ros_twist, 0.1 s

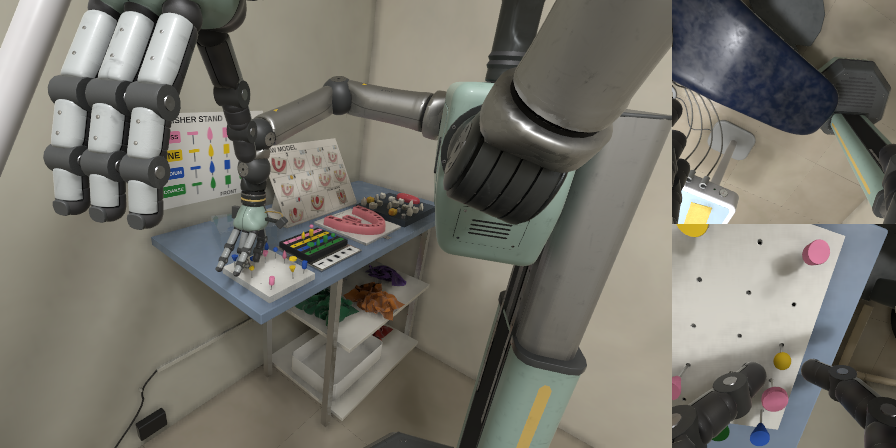R 544 -52 73, 0 10 -99, 9 99 10, 23, tips 0 -21 145, 23 101 130, 0 20 147, -23 102 130. L 319 461 457, 0 0 -100, 0 -100 0, 126, tips 0 76 145, 23 -74 147, 0 -74 147, -23 -74 147. Base. Camera 164 676 520, 21 -90 -39, -97 -25 7

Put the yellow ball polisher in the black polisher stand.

right_twist: {linear: {x: 0.002, y: 0.001, z: -0.051}, angular: {x: 0.00, y: 0.00, z: 0.00}}
right_gripper: {position: 0.024}
right_thumb: {thumb_x: 0.000, thumb_y: 0.000, thumb_z: 0.000}
right_index: {index_x: 0.000, index_y: 0.000, index_z: 0.000}
right_middle: {middle_x: 0.000, middle_y: 0.000, middle_z: 0.000}
right_ring: {ring_x: 0.000, ring_y: 0.000, ring_z: 0.000}
left_twist: {linear: {x: 0.000, y: 0.000, z: 0.000}, angular: {x: 0.00, y: 0.00, z: 0.00}}
left_gripper: {position: 0.126}
left_thumb: {thumb_x: 0.000, thumb_y: 0.000, thumb_z: 0.000}
left_index: {index_x: 0.000, index_y: 0.000, index_z: 0.000}
left_middle: {middle_x: 0.000, middle_y: 0.000, middle_z: 0.000}
left_ring: {ring_x: 0.000, ring_y: 0.000, ring_z: 0.000}
cmd_vel: {linear: {x: 0.000, y: 0.000}, angular: {z: 0.00}}
